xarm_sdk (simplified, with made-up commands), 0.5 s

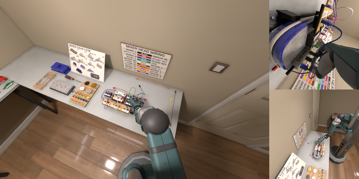R 34 663 119, 53 76 -37, -83 55 -4, 0, tips 18 38 106, 19 53 106, 6 45 67. Base. Head 82 58. Camera -50 242 930, 7 52 -85, 99 -14 0
arm.set_servo_cartesian([33.6, 663.2, 118.7, -174.3, 68.0, -118.4])
arm.set_gripper_position(0)
arm.move_thumb(17.8, 38.2, 106.0)
arm.move_index(19.4, 52.6, 106.2)
arm.move_middle(6.4, 44.7, 66.7)
base.move(0.0, 0.0, 0.0)
head.move(82.0, 58.1)

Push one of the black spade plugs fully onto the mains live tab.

arm.set_servo_cartesian([32.5, 662.1, 120.2, -174.3, 68.0, -118.4])
arm.set_gripper_position(103)
arm.move_thumb(17.9, 30.0, 106.4)
arm.move_index(16.4, 70.3, 107.8)
arm.move_middle(6.4, 43.3, 73.1)
